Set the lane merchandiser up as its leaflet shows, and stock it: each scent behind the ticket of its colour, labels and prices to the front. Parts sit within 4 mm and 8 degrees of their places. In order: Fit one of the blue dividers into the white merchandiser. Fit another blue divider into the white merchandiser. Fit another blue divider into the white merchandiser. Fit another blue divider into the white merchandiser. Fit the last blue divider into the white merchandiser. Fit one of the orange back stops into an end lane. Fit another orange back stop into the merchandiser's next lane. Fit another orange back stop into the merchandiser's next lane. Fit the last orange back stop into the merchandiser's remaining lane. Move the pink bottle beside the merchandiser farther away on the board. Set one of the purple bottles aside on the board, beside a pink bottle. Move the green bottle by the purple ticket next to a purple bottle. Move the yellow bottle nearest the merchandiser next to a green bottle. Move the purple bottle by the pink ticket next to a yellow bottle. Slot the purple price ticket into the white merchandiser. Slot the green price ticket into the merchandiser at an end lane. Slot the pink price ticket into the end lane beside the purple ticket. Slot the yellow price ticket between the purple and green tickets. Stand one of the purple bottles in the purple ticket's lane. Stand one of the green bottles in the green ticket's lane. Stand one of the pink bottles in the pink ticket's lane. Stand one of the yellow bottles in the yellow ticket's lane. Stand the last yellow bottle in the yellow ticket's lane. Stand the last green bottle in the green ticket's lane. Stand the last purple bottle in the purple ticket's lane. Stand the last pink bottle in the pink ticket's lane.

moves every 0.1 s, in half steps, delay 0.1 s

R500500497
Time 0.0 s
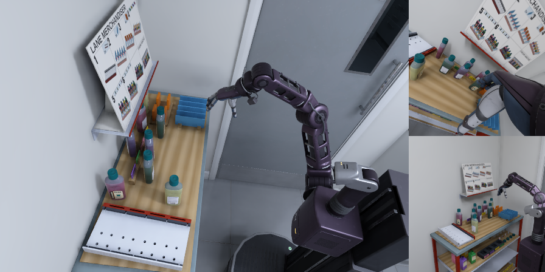C547 R535652421500600500404500528081t513490603i518589604m503589605r489590602l476588586e615642416

R500496497
R501488498e500490500
R501478496e502476501
R501468496e503466503
R500458497e500460500
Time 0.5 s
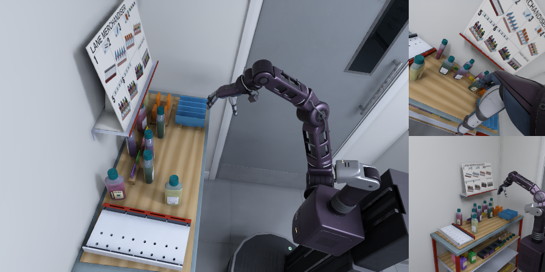C547 R535647421500600500404500528081t513490603i518589604m503589605r489590602l476588586e615638416

R501450498e497458497
R500446497e495456488
R500450497e498456493
R501454496e501456498
R501456498e501456498
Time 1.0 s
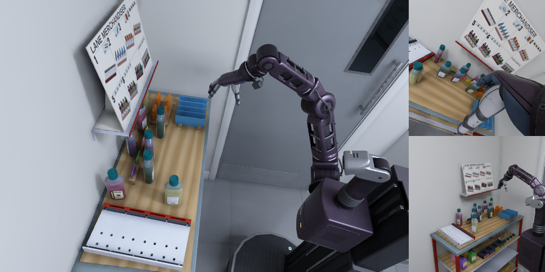C547 R534634421500600500404500528081t513490603i518589604m503589605r489590602l476588586e614626414

R501456498e500458497
R501458496e502460501
R501460496e502460507
R501460498e502458504
R501456498e501456498
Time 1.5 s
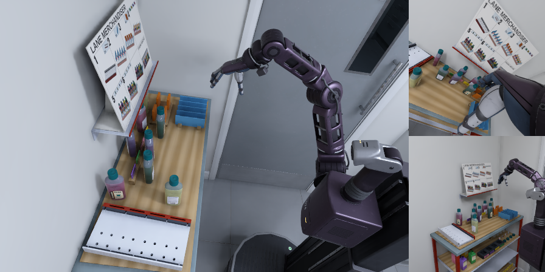C547 R535623421500600500404500528081t513490603i518589604m503589605r489590602l476588586e614615415

R500454497e500458497
R501454496e498458499
R500458497e500458500
R500458497e500458503
R500456497e500458503
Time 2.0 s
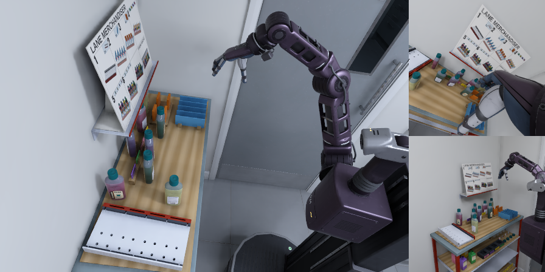C547 R534611421500600500404500528081t513490603i518589604m503589605r489590602l476588586e614603414

R503458497e502458504
R503456497e502458501
R501456496e500458500
R500458497e500458503
R500466497e504460511
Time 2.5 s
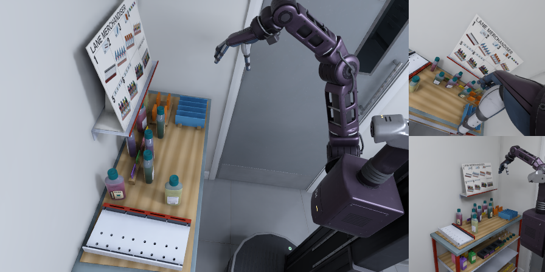C547 R535600421500600500404500528081t513490603i518589604m503589605r489590602l476588586e614592415

R500476497e508464512
R501486498e505478507
hold
hold
R501498496
hold
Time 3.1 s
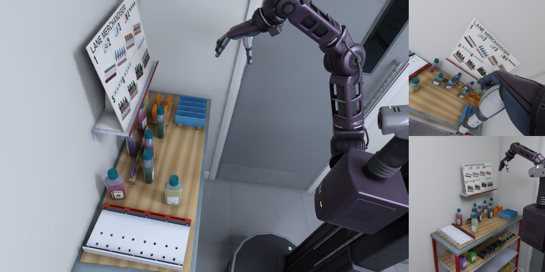C547 R535597421500600500404500528081t513490603i518589604m503589605r489590602l476588586e615587416

hold
B502499503
B509498513
B519495528
B529493543
B538491554
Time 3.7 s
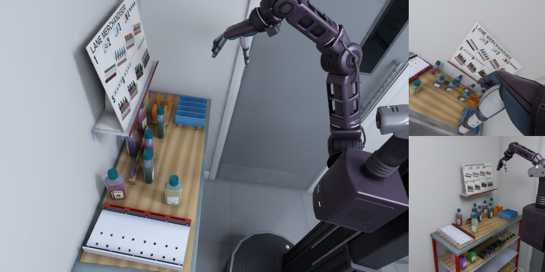C547 R527596416499600500403499522081t513490603i518589604m503589605r489590602l476588586e603587417

B545490563
B547490568
B548490571
B547490568
B542491560
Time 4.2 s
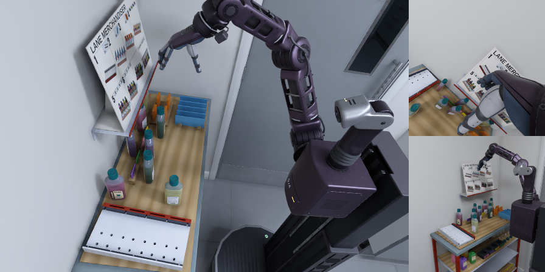C547 R488597395500600500400500497081t513490603i518589604m503589605r489590602l476588586e562587414

B535492551
B527494539
B516496524
hold
hold
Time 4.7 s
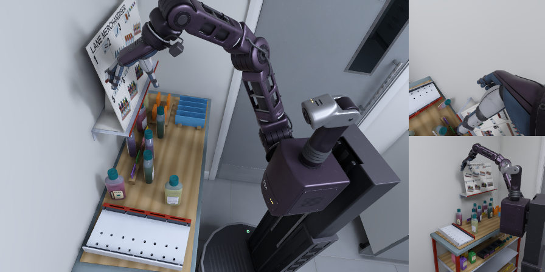C547 R468597376500600500402500482081t513490603i518589604m503589605r489590602l476588586e544586409

hold
hold
hold
hold
hold
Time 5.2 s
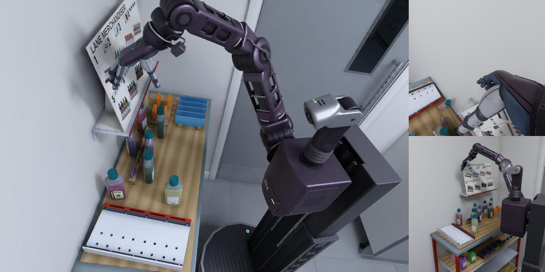C547 R469597377500600500402500482081t513490603i518589604m503589605r489590602l476588586e543587408

hold
B500501499
B501506491
B503515476
B505525460
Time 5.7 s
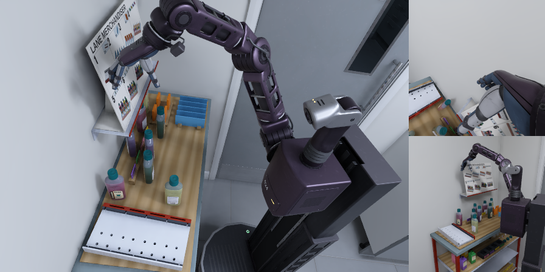C547 R470597379500600500401500484081t513490603i518589604m503589605r489590602l476588586e545587407

B507533448
B509539439
B510543433
B510544431
B510542434
